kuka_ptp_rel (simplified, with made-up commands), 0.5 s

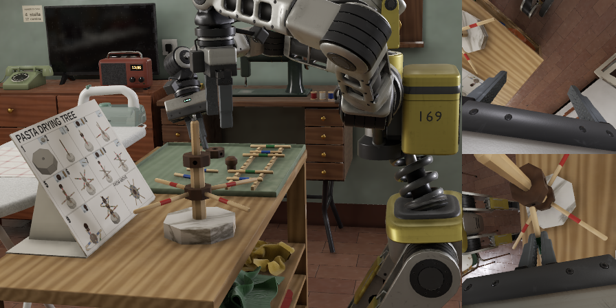R joints 106 27 -107 82 -49 78 -48, 447 -55 981, -29 34 -90, 96 14 -25, 9. L joints 5 117 22 115 -53 101 -122, 300 345 1135, 0 0 -100, -42 91 0, 110. Torso joints 380. Base. Camera -19 1634 1391, 22 -95 -24, -98 -22 -4

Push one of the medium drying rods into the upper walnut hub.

R: PTP_REL {A1 -0.82, A2 -1.22, A3 0.20, A4 -0.31, A5 0.04, A6 -0.85, A7 0.61}
R: GRIP(0.0)
